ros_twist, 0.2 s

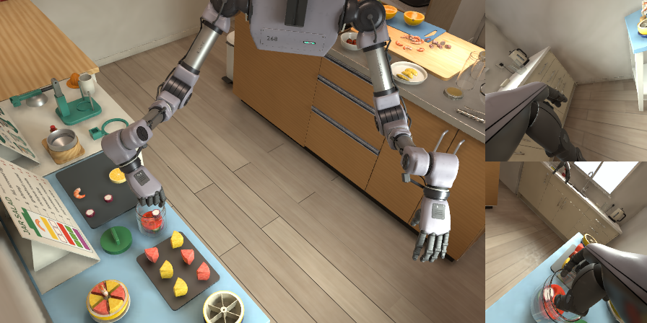R 548 -364 112, 0 0 -100, 50 86 0, 20, tips 15 22 125, 23 70 126, 5 44 66, -12 41 59, -27 39 53. L 593 425 175, 0 0 -100, -100 0 0, 96, tips 15 12 123, 26 -105 124, 5 -106 125, -16 -106 122, -40 -102 103. Base. Camera 1335 -2 1144, -70 -8 -71, -15 99 4

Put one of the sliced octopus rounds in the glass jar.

right_twist: {linear: {x: 0.000, y: 0.000, z: 0.000}, angular: {x: 0.00, y: 0.00, z: 0.00}}
right_gripper: {position: 0.021}
right_thumb: {thumb_x: 0.000, thumb_y: 0.000, thumb_z: 0.000}
right_index: {index_x: 0.000, index_y: 0.000, index_z: 0.000}
right_middle: {middle_x: 0.000, middle_y: -0.002, middle_z: 0.019}
right_ring: {ring_x: 0.001, ring_y: -0.004, ring_z: 0.012}
right_little: {little_x: 0.001, little_y: -0.004, little_z: 0.010}
left_twist: {linear: {x: 0.000, y: 0.000, z: 0.000}, angular: {x: 0.00, y: 0.00, z: 0.00}}
left_gripper: {position: 0.096}
left_thumb: {thumb_x: 0.000, thumb_y: 0.000, thumb_z: 0.000}
left_index: {index_x: 0.000, index_y: 0.000, index_z: 0.000}
left_middle: {middle_x: 0.000, middle_y: 0.000, middle_z: 0.000}
left_ring: {ring_x: 0.000, ring_y: 0.000, ring_z: 0.000}
left_little: {little_x: 0.000, little_y: 0.000, little_z: 0.000}
cmd_vel: {linear: {x: 0.000, y: 0.000}, angular: {z: 0.00}}
